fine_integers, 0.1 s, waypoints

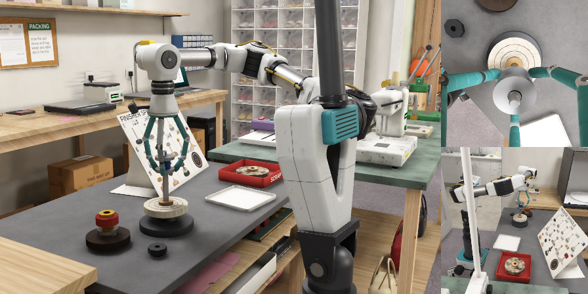R 466 51 168, 0 0 -100, 57 -82 0, 45, tips 0 -28 198, 25 14 199, -25 15 199. Base. Camera -404 931 519, 60 -77 -23, -79 -61 0
46563,5119,16793,-29999,-9327,-2,4496,0,-2811,19825,2541,1444,19901,-2517,1500,19918,0,0,0

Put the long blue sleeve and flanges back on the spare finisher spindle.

46509,5087,9446,-30021,-9378,-78,3071,0,-1048,19403,126,102,19144,-200,90,19159,-1,1,-1
